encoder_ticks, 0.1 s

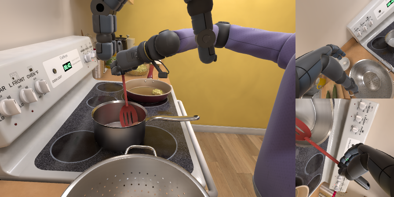R joints 105 60 -103 108 30 -73 15, 589 -418 202, 30 -80 -52, 92 39 -6, 13, tips 17 25 105, 26 53 106, 7 53 106. L joints 118 14 -80 91 77 -97 75, 496 16 347, 0 0 -100, -100 0 0, 83, tips 17 11 104, 26 -92 107, 7 -92 107. Torso joints 380. Camera 506 200 373, -2 -91 -41, -100 -1 7
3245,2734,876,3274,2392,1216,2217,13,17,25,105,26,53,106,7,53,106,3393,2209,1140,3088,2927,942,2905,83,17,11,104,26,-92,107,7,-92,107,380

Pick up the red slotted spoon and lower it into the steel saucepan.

3242,2719,883,3280,2406,1142,2253,0,17,49,96,26,36,98,7,42,102,3393,2209,1140,3088,2927,942,2905,83,17,11,104,26,-92,107,7,-92,107,380
